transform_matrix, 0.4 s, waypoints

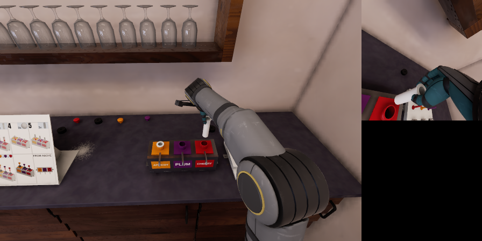R 550 30 244, 2 -9 -100, 86 -50 6, 19, tips 13 23 104, 17 53 105, 3 55 105. Base. Camera 25 156 662, 78 -3 -63, -4 -100 0
matrix: 0.502 0.865 0.020 0.550 0.862 -0.498 -0.089 0.030 -0.067 0.062 -0.996 0.244; gripper: 0.019; thumb: 0.013 0.023 0.104; index: 0.017 0.053 0.105; middle: 0.003 0.055 0.105
base: 0.000 0.000 0.000

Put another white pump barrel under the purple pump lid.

matrix: 0.501 0.865 0.016 0.521 0.863 -0.498 -0.087 0.132 -0.067 0.058 -0.996 0.236; gripper: 0.004; thumb: 0.014 0.032 0.102; index: 0.017 0.046 0.103; middle: 0.004 0.052 0.104
